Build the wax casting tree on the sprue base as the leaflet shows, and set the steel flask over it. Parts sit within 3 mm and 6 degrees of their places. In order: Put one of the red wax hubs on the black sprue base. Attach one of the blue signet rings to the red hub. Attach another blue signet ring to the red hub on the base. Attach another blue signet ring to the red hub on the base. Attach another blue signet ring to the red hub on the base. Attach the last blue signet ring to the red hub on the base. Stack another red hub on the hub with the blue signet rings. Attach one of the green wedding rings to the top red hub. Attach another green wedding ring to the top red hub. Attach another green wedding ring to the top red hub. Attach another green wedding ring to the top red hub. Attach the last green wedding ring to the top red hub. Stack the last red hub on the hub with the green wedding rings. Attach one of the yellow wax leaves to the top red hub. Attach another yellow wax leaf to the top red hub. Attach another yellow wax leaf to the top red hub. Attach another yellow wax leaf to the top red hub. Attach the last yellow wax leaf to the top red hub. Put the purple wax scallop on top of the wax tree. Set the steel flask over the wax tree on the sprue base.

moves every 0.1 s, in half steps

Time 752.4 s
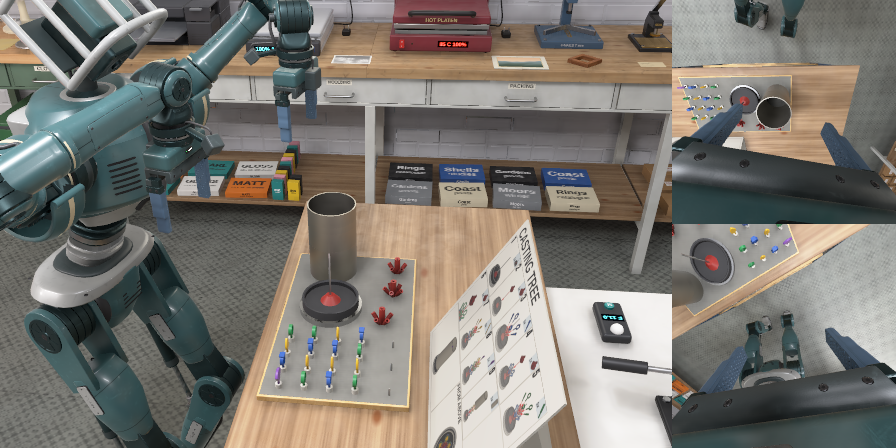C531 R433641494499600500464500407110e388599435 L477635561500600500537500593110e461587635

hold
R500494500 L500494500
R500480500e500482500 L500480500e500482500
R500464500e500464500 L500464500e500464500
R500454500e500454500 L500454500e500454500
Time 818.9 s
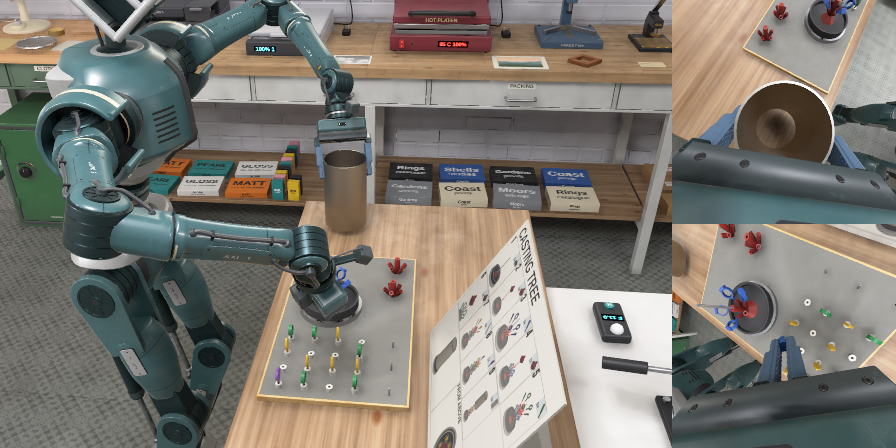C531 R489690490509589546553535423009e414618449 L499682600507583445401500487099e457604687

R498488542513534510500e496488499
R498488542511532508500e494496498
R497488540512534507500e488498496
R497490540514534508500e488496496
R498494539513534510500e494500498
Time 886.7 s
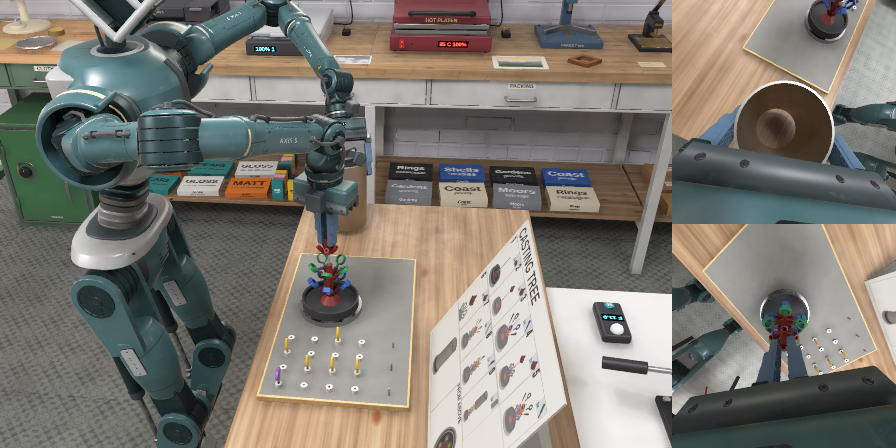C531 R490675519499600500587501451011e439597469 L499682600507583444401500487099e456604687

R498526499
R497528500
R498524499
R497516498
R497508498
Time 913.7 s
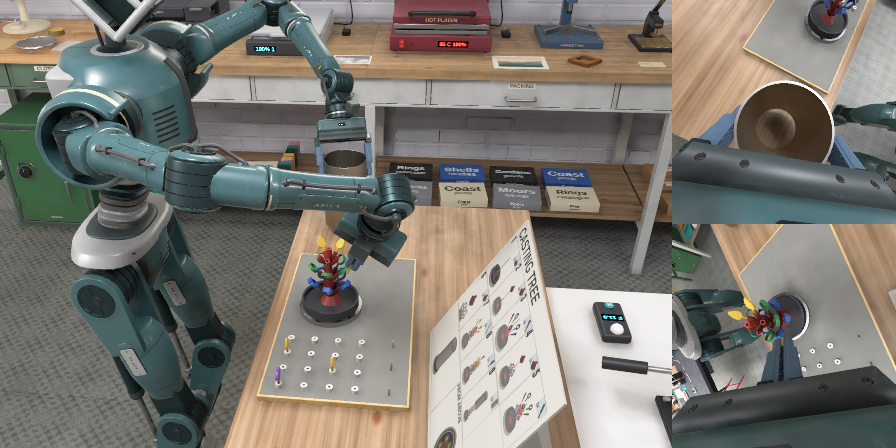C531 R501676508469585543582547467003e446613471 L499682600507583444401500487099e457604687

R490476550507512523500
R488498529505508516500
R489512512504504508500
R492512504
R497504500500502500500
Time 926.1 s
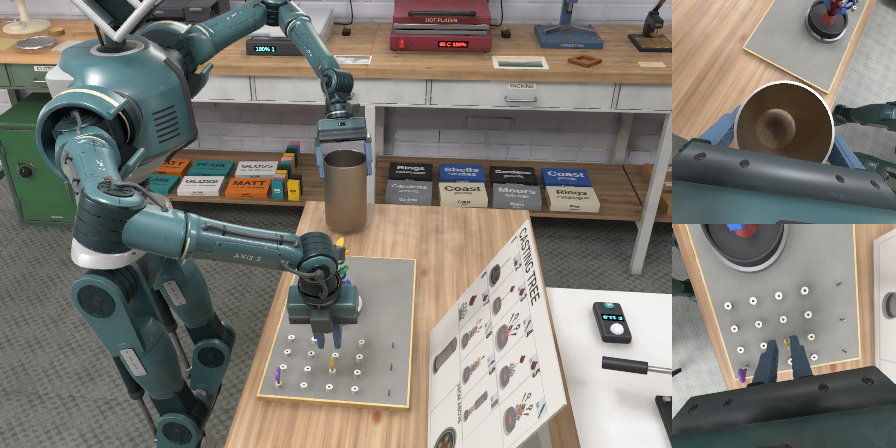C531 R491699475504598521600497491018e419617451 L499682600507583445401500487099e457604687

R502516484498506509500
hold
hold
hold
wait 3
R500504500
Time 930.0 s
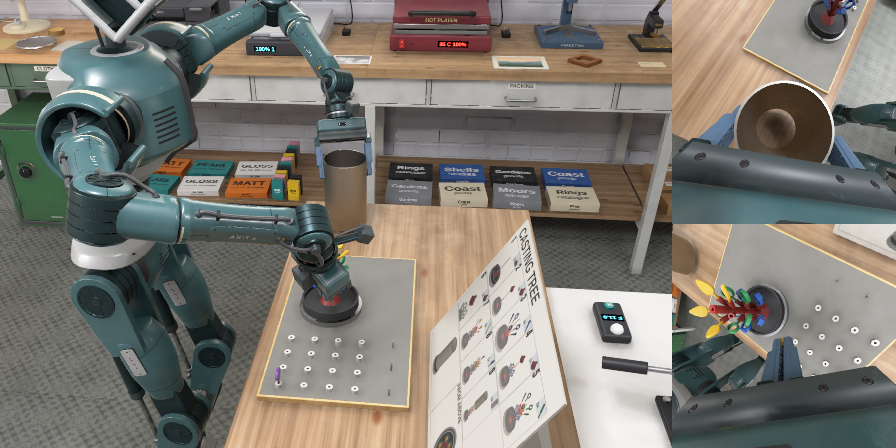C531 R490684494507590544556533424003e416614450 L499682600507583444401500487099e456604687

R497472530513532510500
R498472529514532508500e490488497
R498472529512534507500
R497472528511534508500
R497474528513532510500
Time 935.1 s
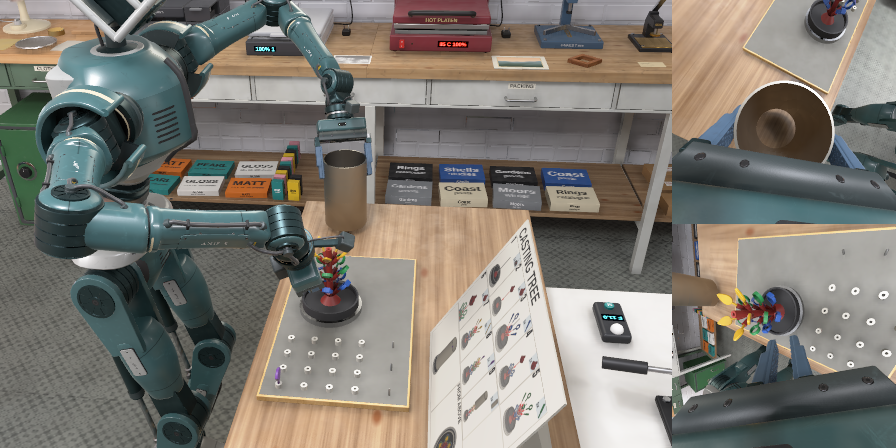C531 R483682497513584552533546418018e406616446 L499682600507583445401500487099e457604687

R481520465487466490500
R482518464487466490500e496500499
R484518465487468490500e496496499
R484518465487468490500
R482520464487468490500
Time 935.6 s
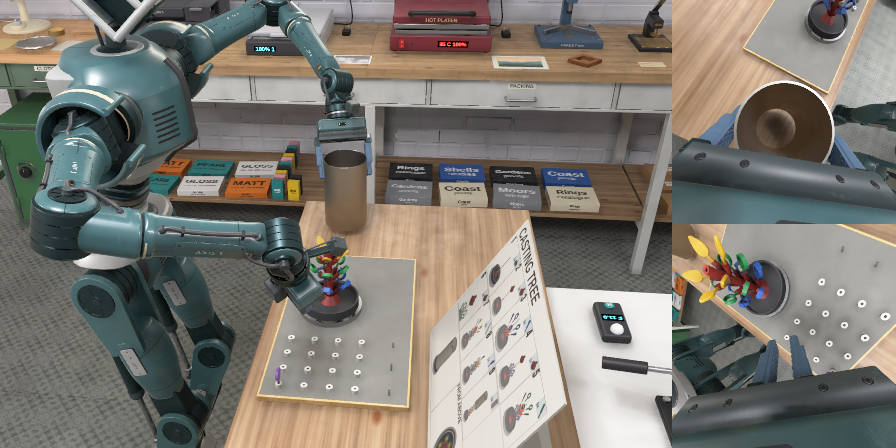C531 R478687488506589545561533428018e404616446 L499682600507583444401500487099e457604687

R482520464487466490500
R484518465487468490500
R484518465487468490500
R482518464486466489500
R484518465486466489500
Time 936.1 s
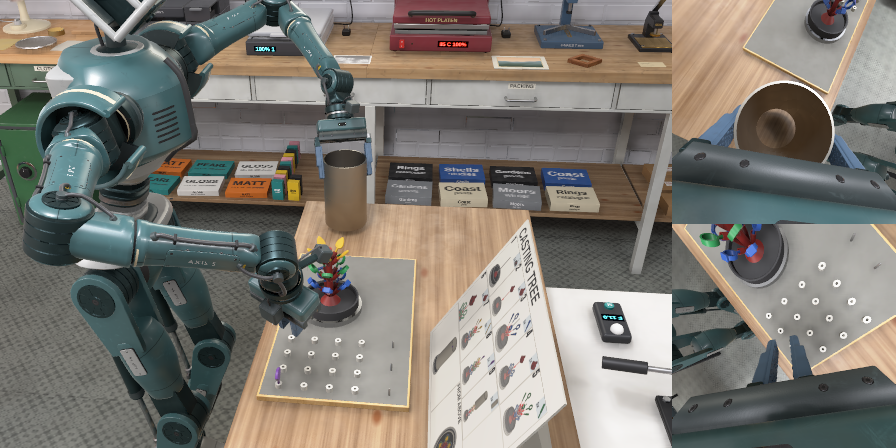C531 R474692478501593536583519448018e402618445 L499682600507583444401500487099e457604687

R484518465487468490500
R484520465487468490500
R485518463487468490500
R484518465487468490500
R486520469487468490500
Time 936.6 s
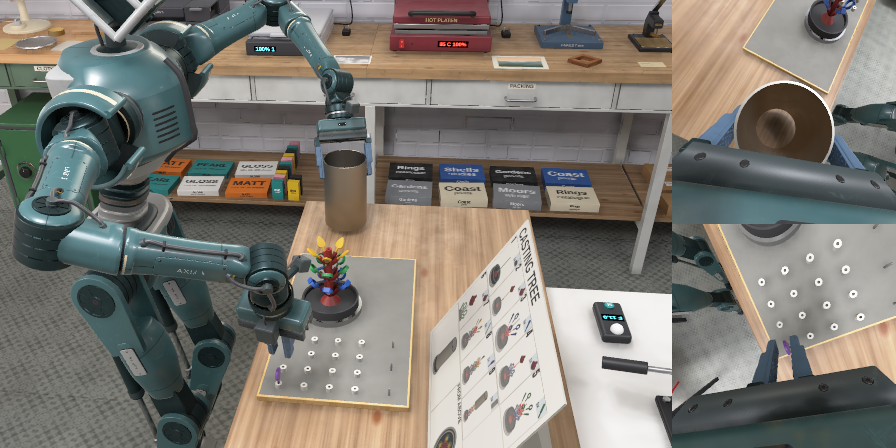C531 R470697469501597525596506474018e398619445 L499682600507583445401500487099e457604687

R490520480489474492500
R496516489492480494500
R499510494
hold
hold
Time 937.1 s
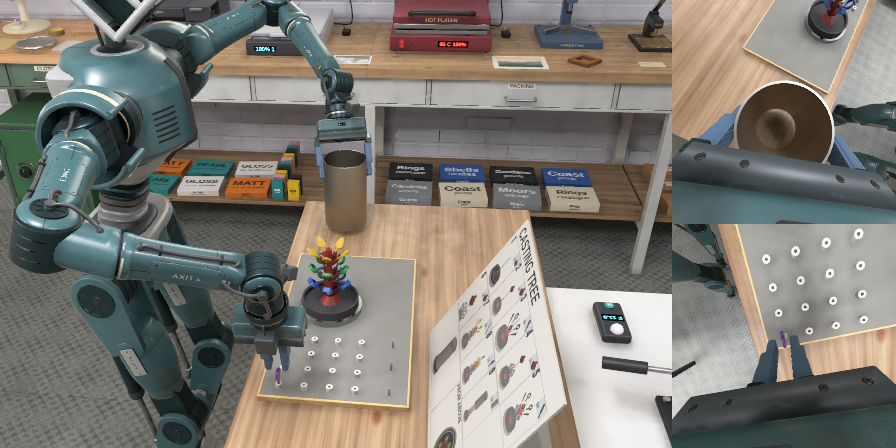C531 R469701466502598520599501488018e397620445 L499682600507583445401500487099e457604687

R497498500500500500500
hold
hold
R500500500
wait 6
R497504500
R497510500
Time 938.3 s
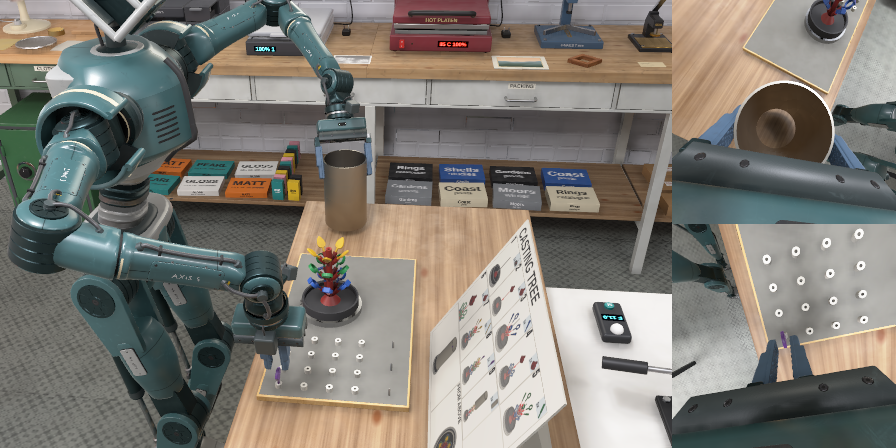C531 R468701466502598520599501489018e397620445 L499682600507583444401500487099e457604687

R497516500
R500518500
R500518500e509496502 Le498500503
R499516502
R500512500
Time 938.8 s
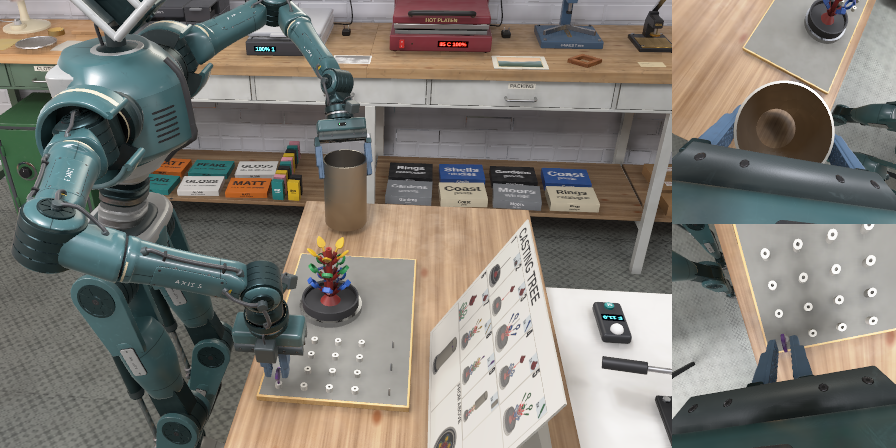C531 R468705466502598520599500489018e399620445 L499682600507583444401500487099e457604687

R498510499
hold
hold
R500500500500502500482
hold
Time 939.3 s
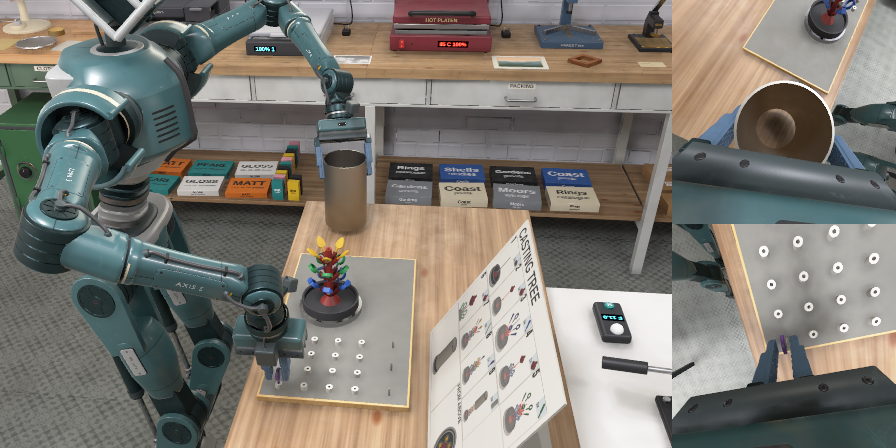C531 R468707466502598520599501488017e400620445 L499682600507583444401500487099e457604687

hold
hold
hold
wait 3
R497490500
R499480502
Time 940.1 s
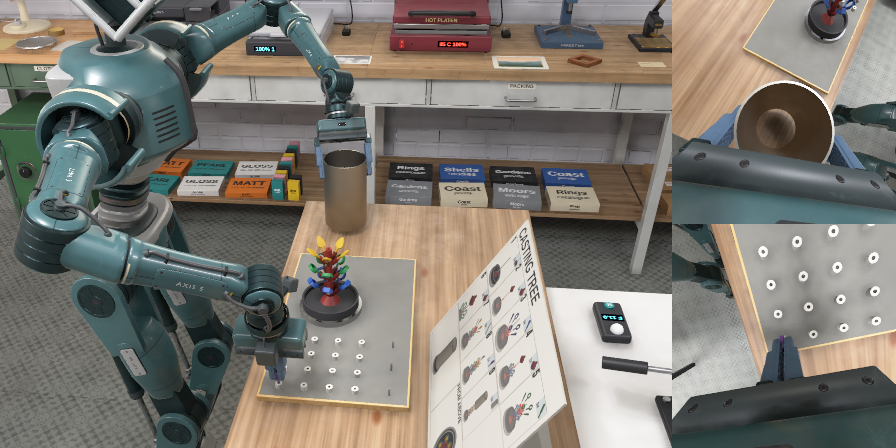C531 R468706466502598520599501488004e399620445 L499682600507583444401500487099e457604687

R502464507500510500500
R503452512502520501500
R507442518502530501500
R509438522500536500500
R509438524500538500500
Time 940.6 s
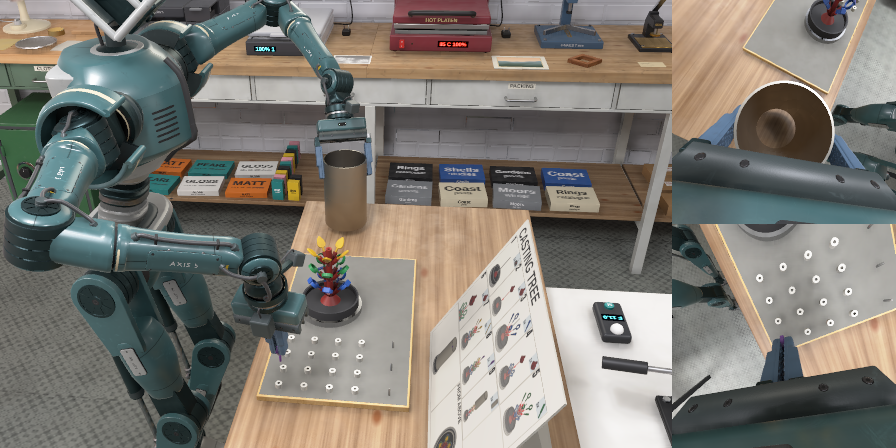C531 R470693469506598519595501468004e395619444 L499682600507583444401500487099e457604687

R509442527501538498500
R515454537501538498500
R519464547500538500500
R522470554502538501500
R522472557502538501500
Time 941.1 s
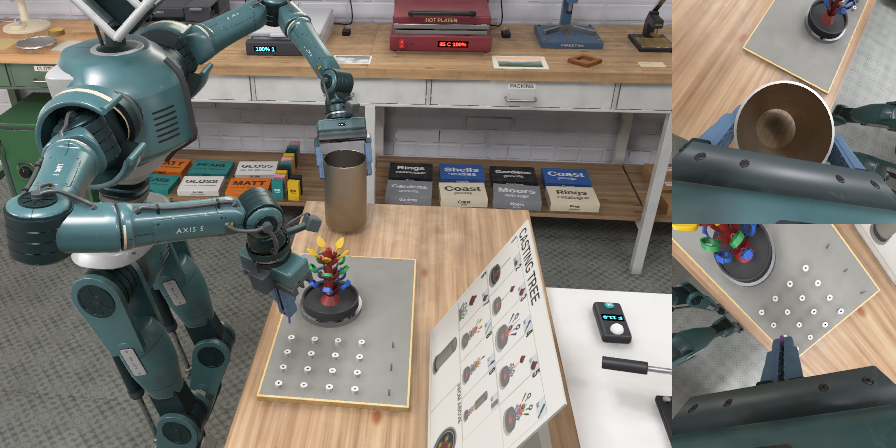C531 R474681480512598516578500437004e398617445 L499682600507583444401500487099e457604687

R522474557501538498500
R521474559501538498500e542476512
R524474558501540498500
R524474558502540501500
R521476559502538501500
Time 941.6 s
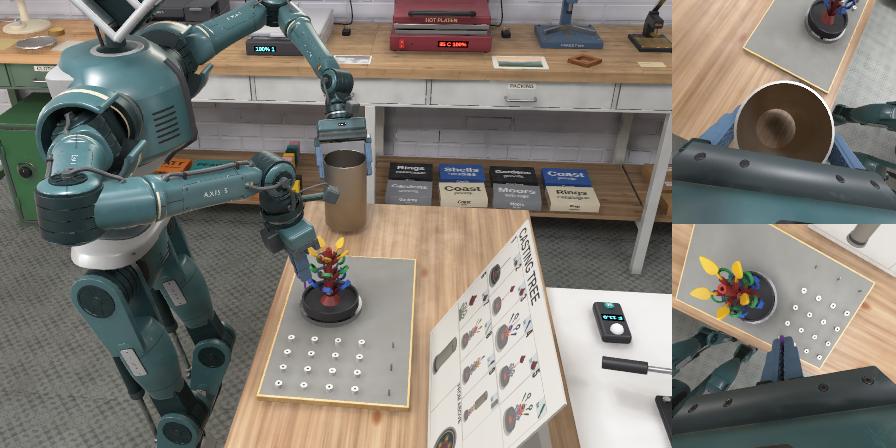C531 R480675494517598511554500416004e409611448 L499682600507583445401500487099e456604687

R522474557500538500500
R522474557501540498500
R522474557503540500500
R522474557502538501500e557464538
R520476556500538500500e554466538
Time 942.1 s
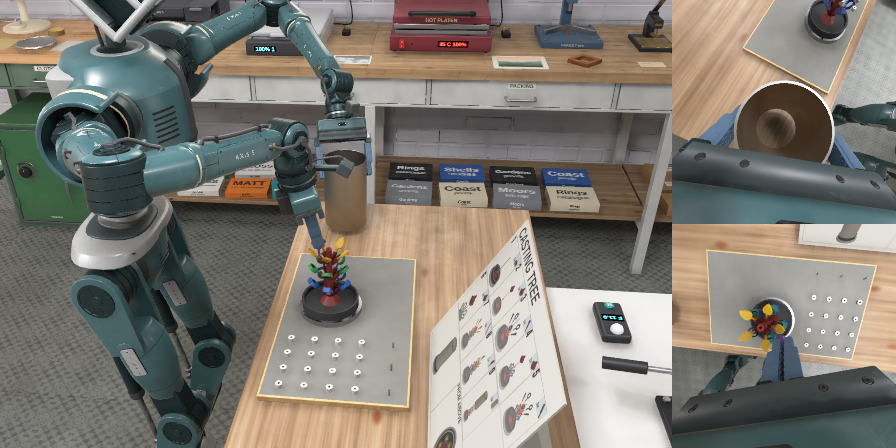C531 R486668509520598504520500402004e424604455 L499682600507583445401500487099e456604687

R516484548500538500500e548476536
R514496538501534498500e540484533
R509510522501526498500
R501518508500518500500
R497514500
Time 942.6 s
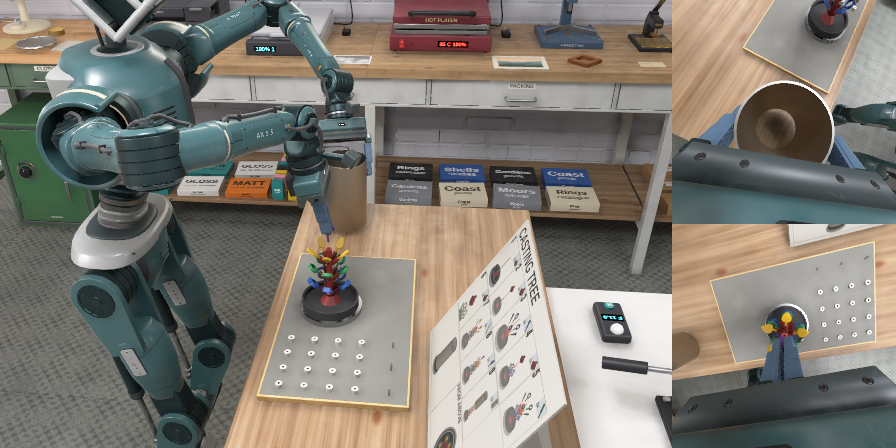C531 R490668519520598497490499401004e433600462 L499682600507583445401500487099e457604687

hold
hold
R498498499500500500500
hold
R500500500
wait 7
R500502500500502500500
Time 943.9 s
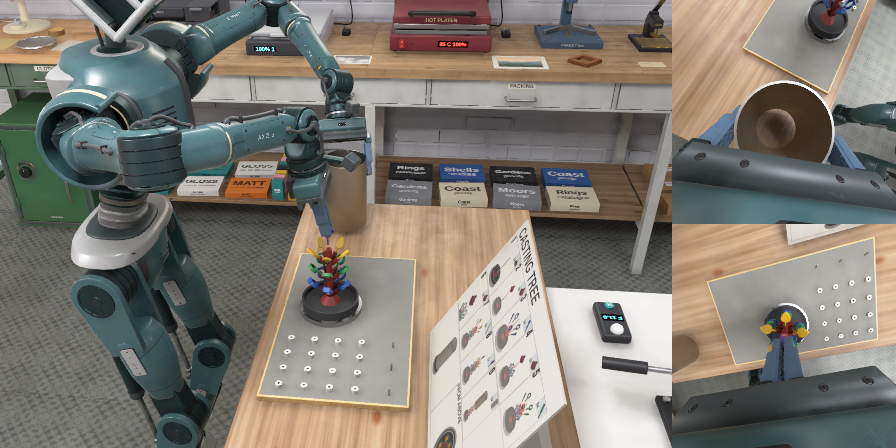C531 R490669519520598497489499401004e433600462 L499682600507583444401500487099e456604687

R499504502
R499508502
R500508500
R500510500
R500510500
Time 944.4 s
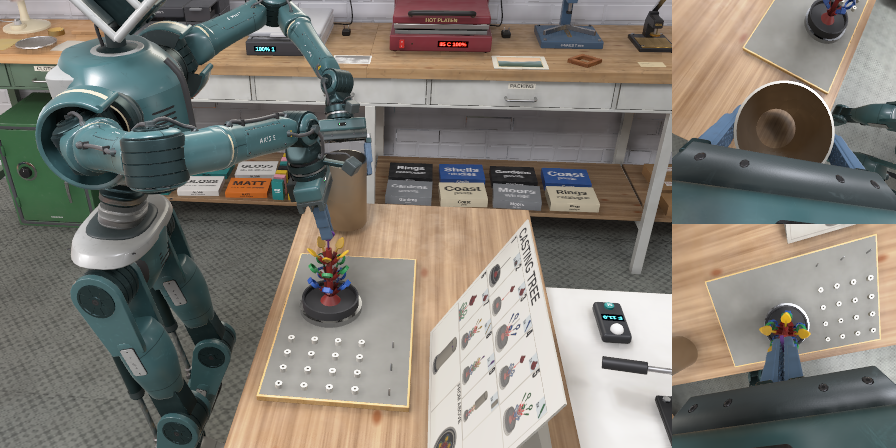C531 R490671519520598497488499401004e434601463 L499682600507583444401500487099e456604687

R499510502
R499510502
R498510499
R498508499
R498506499
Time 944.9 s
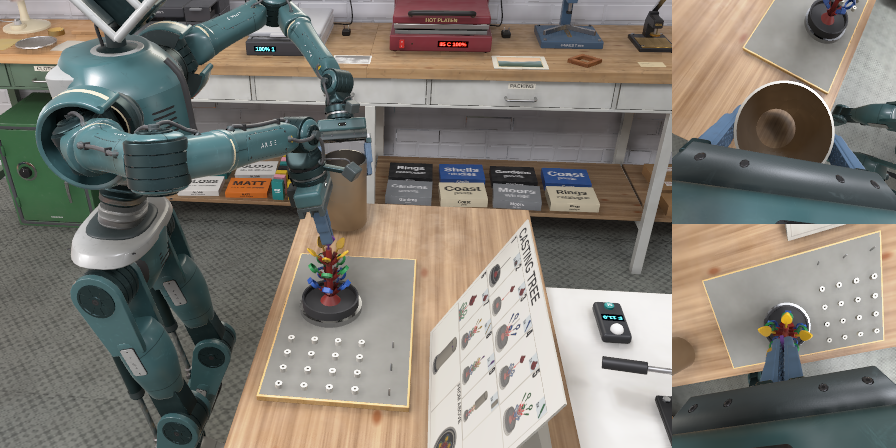C531 R490674519520598497488499401004e434602463 L499682600507583445401500487099e456604687

R498502499500500500515
R500500500
hold
hold
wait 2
R498490499 L498486493
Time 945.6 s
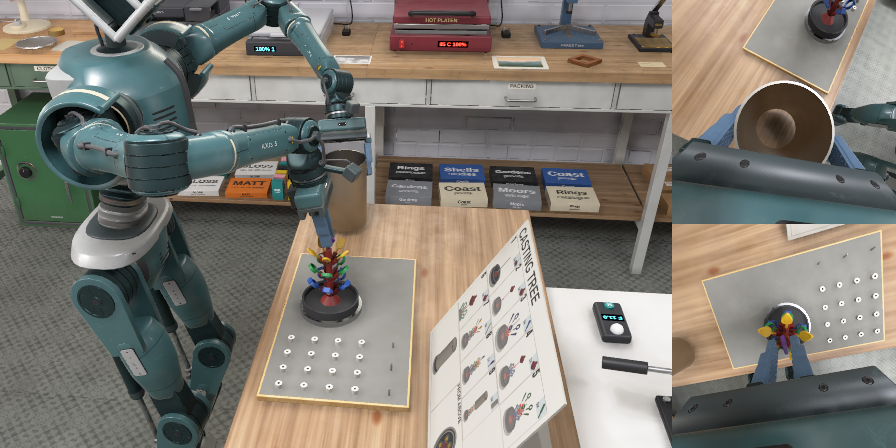C531 R491674519520598497488499401019e434603463 L499682600507583444401500487099e456604687

R496476495 L496478482e505498494
R489460479 L497462465e510496487
R479452459500500500540 L494450452e515480474
R473458434500500500540 L494434438
R467468415500500500540 L492426428
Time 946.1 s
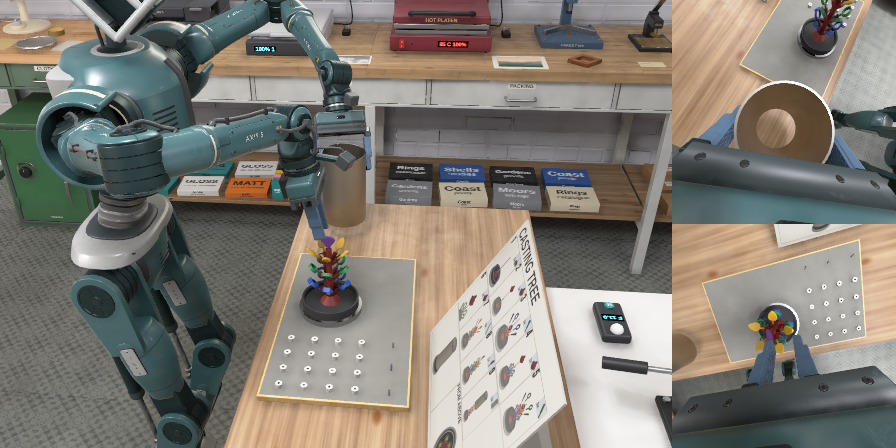C531 R487664511520598497488499401031e425601457 L498672590507583445401500487099e460600682

R464480405500500500540 L491424426
R465486401498500499540e415522460 L493426427
R465488401497500500540 L495426428
R467486402499500502540 L492426428
R467488402500500500540 L493424427
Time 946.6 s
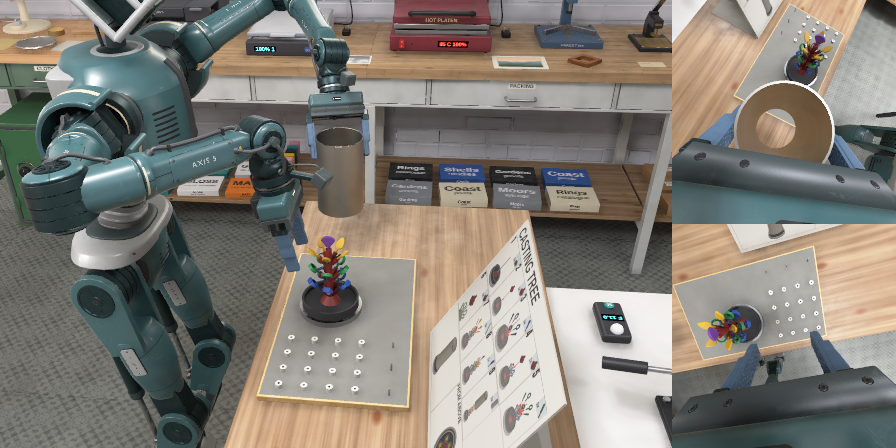C531 R478660485520598497488499401076e403608447 L497654570507583445401500487099e464589668

R467488405500500500535 L493424427
R472490421 L493426427
R480492444 L491432426e501464436
R489496472497502500500 L491446426e502470431
L493458424e503480430
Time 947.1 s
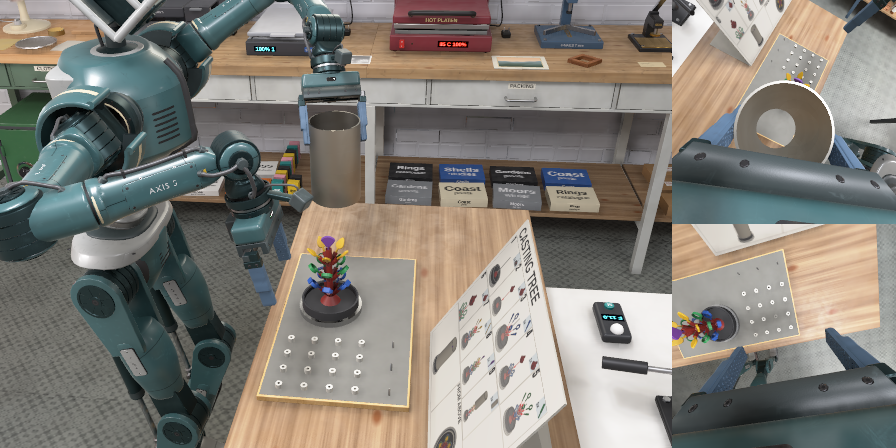C531 R472658467520598497488500401110e390615444 L495637550507583445401500487099e466580651

L492474421e506490426
L492486418e507496422
L490494417e505500421
L491496420e502504421
L493496427e500508427
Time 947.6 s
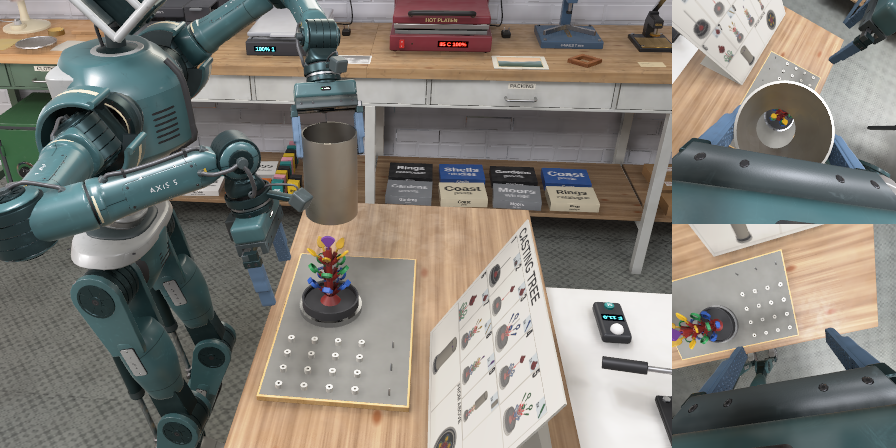C531 R472658467520598497488499401110e390615444 L493635528507583445401500487099e467579630

L494496438e497508438
L496494456e497506455
L497494475e497502470
L499494492e500502490
Le500500497
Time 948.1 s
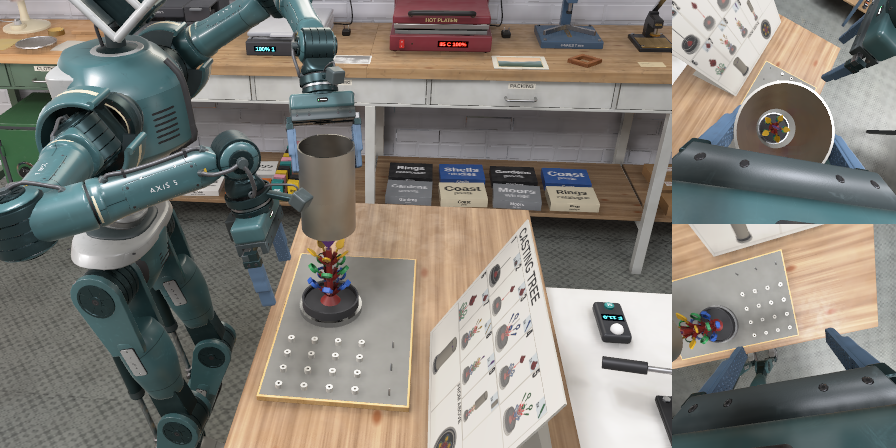C531 R472658467520598497488499401110e390615444 L491635517508583445401500487099e466581619

hold
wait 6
L500494503
hold
hold
L498494503
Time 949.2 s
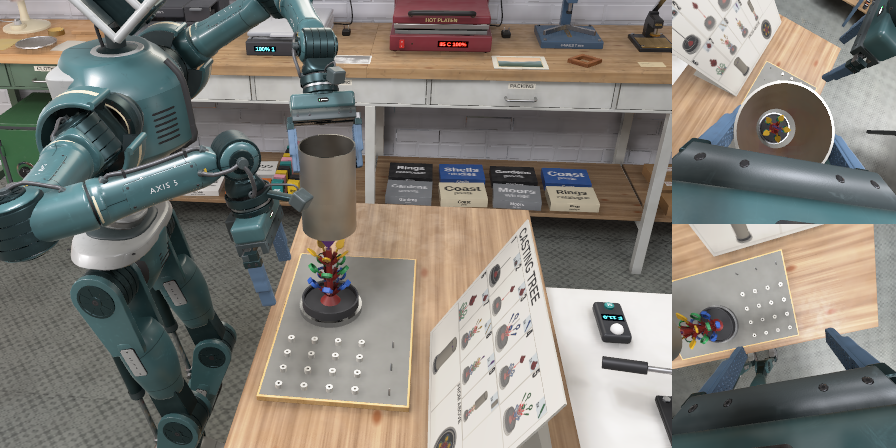C531 R472658467520598497488499401110e390615444 L492635517508583445401500487099e466581620

hold
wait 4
L499500502
L499508502499500502500
L497518500
L497522500
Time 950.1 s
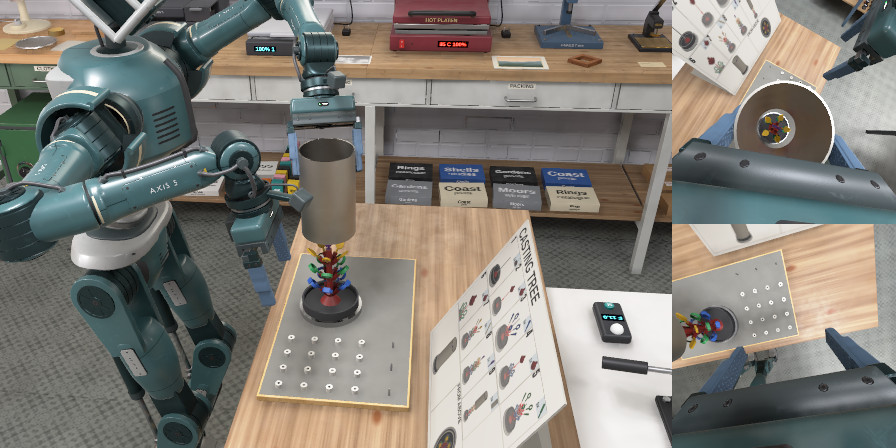C531 R472658467520598497488499401110e390615444 L492638517507583444401500487099e467582620

L497528500
L499532502
L499532502
L498532503
L496530502502500501500
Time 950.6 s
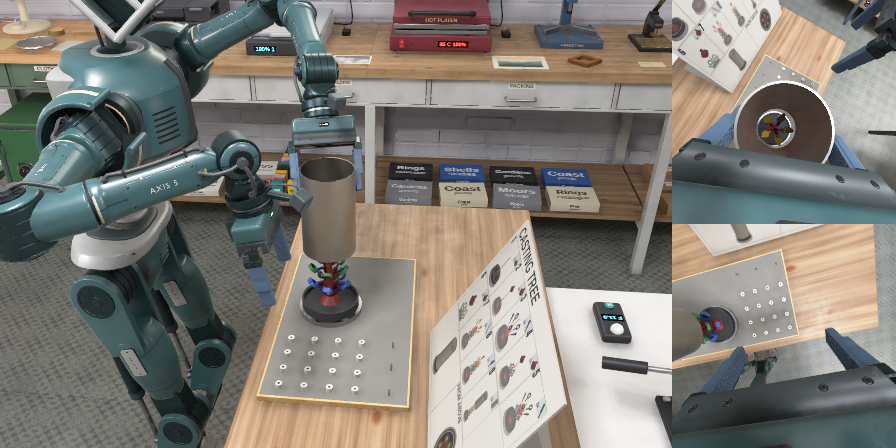C531 R472658467520598497488499401110e390615444 L492647517507583444401500487099e469586619

L499532502
L502530501
L500530503
L498524503e502504494
L498516503
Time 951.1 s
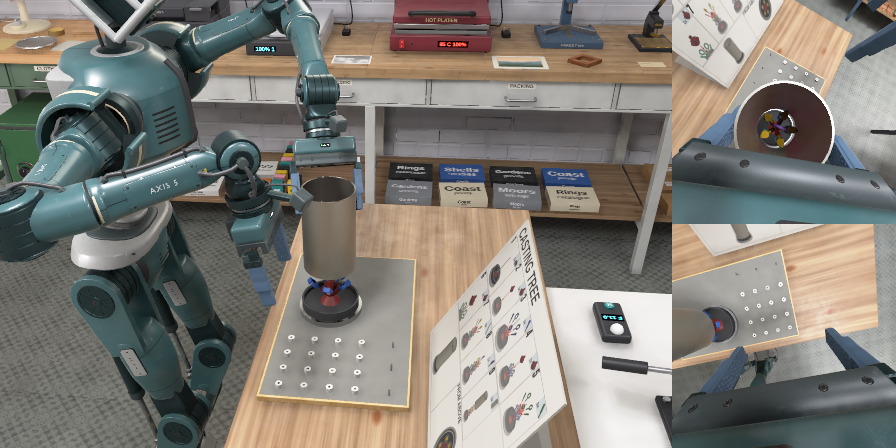C531 R472658467520598497488499401110e390615444 L492657517507583445401499487099e470589618

L497504500
hold
hold
hold
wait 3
L499498502498500499500
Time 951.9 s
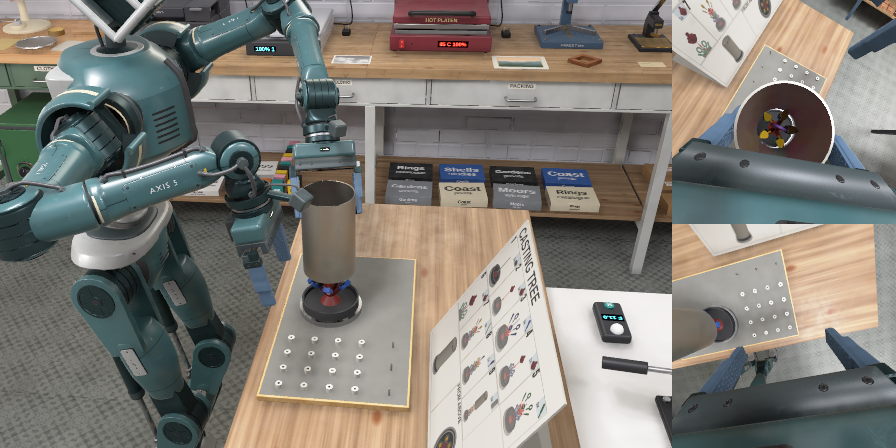C531 R472658467520598497488499401110e390615444 L491659517507583445401499487099e470589617

L499502502
L499510502
L498514499
L497520500
L499520502
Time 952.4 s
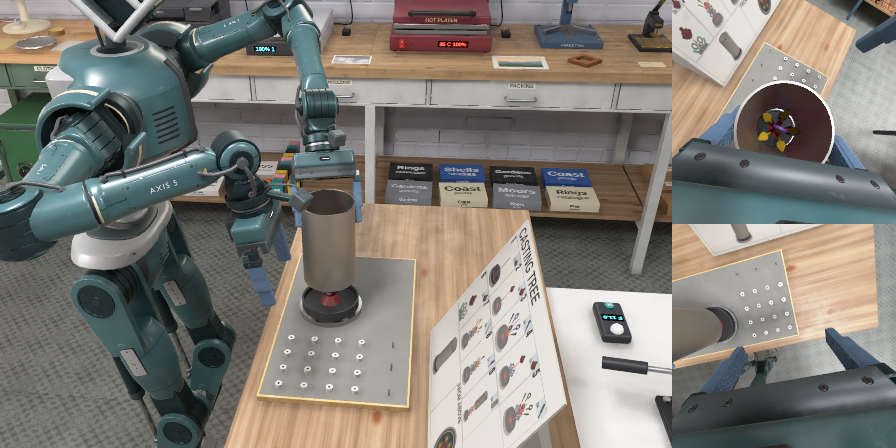C531 R472658467520598497488499401110e390615444 L491664517507583444401500487099e471591616

L500522503
L499520502
L499520502
L499522502
L499522502
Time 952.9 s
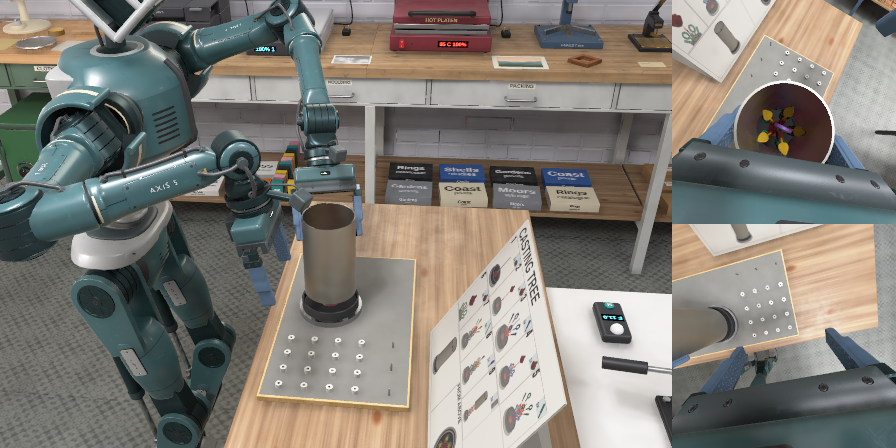C531 R472658467520598497488499401110e390615444 L491671517507583444401500487099e472595615

L499520502
L499516502
L499512502
L499510502
L499510502
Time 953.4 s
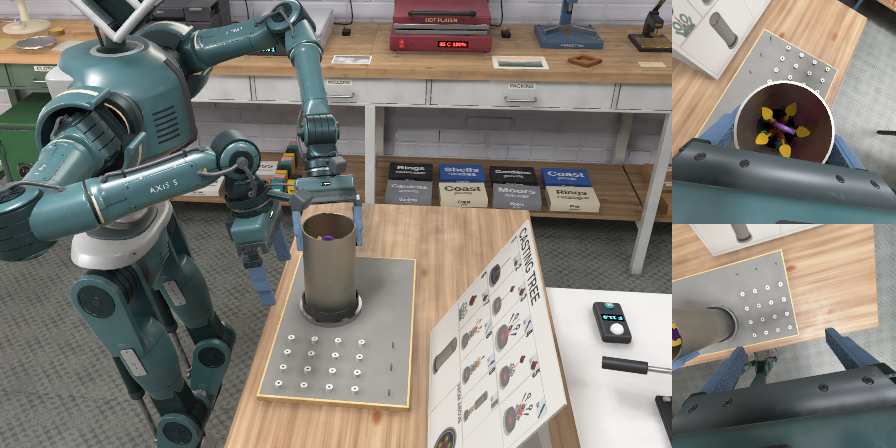C531 R472658468520598497488499401110e390615444 L491676517507583444401500487099e472597614

L499508502
L499502502
hold
hold
hold
L499496502500500500500
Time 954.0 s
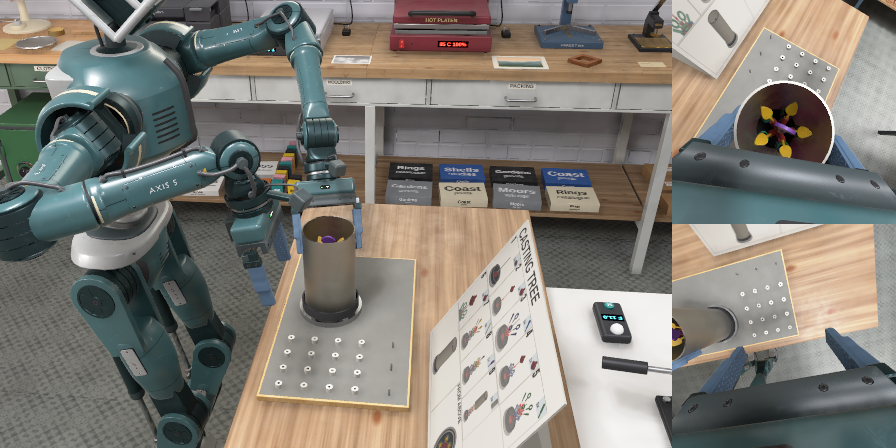C531 R472658467520598497488499401110e390615444 L491677517507583444401500487099e472598613

hold
hold
hold
L500500500500500500511
L502502501
L499504502502500501500
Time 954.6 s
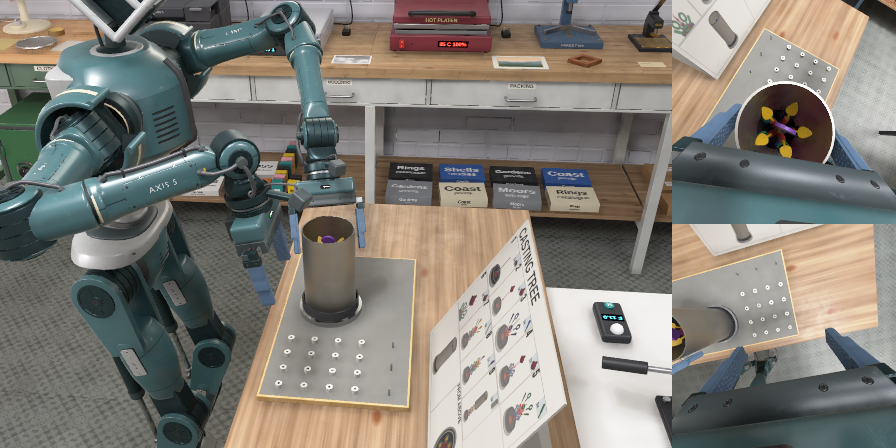C531 R472658468520598497488499401110e390615444 L491677517508583444401501487110e472598613

L499504502
hold
hold
L500496503
L498486509
L497472518
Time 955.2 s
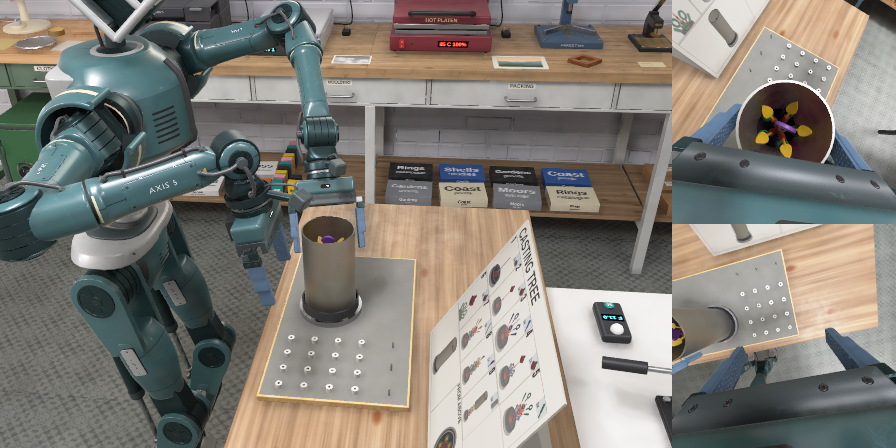C531 R472658468520598497488499401110e390615444 L491677517507583445401500487110e472597614

L497458528
L495448534
L495440536
L495430536
L493420535
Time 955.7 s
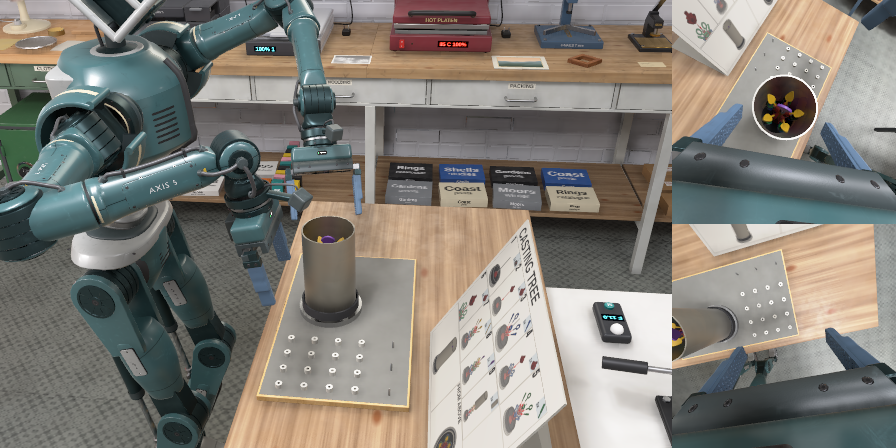C531 R472658468520598497488499401110e390615444 L490662526507583445401500487110e471587625

L495420534
L495434526
L498456516
R500500500 L500480507
hold
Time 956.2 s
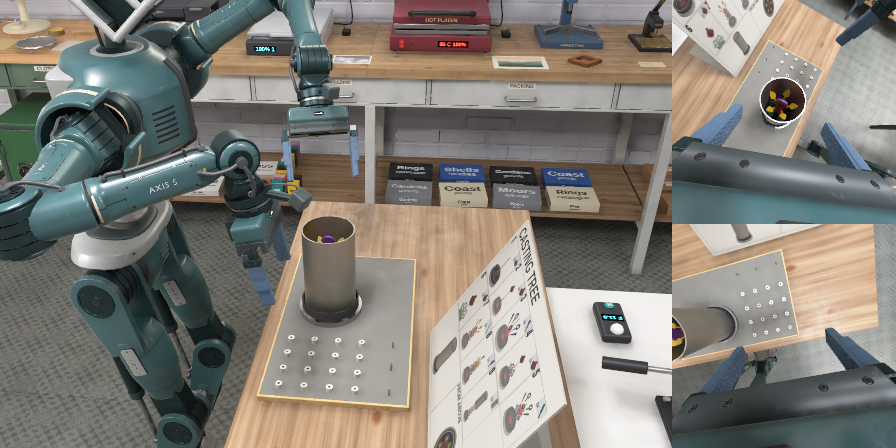C531 R472658468520598497488499401110e390615444 L489647532507583445401500487110e468581633

hold
hold
hold
L500502500
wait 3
L501500498
